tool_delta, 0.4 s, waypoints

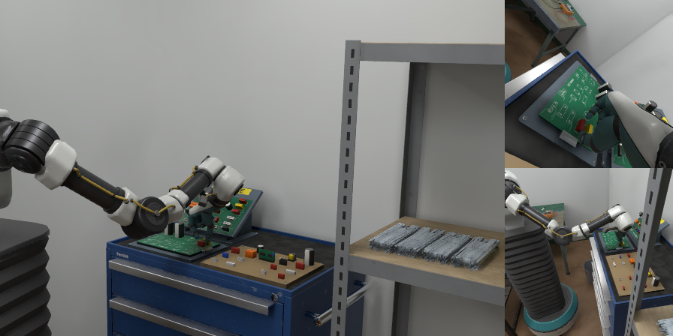R -140 554 1871, 5 98 17, -82 -5 57, 14, tips 15 27 124, 16 68 125, 6 45 65, -10 42 58, -22 41 53. Base. Camera 590, 0 18 98, 100 -3 0

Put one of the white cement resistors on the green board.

R500501496499501500501t500499500i500499500m500500506r501497505l500500504 B500500500
